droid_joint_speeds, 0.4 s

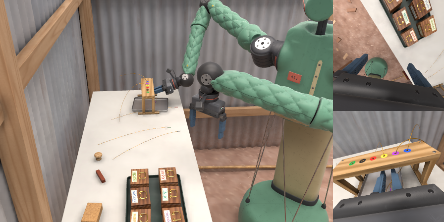R joints 55 120 -103 135 -23 -60 129, 356 -771 874, 66 -67 -34, -71 -71 0, 16. L joints 94 15 -80 88 -87 101 -107, 783 -115 1092, 0 0 -100, 0 -100 0, 110. Torso joints 616. Camera 1665 442 1740, -67 -56 -49, -65 76 0

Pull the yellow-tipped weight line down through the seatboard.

[0.01, -0.03, 0.05, -0.07, 0.05, 0.05, -0.02, 0.85, 0.00, 0.00, 0.00, 0.00, 0.00, 0.00, 0.00, 0.00, 0.000]
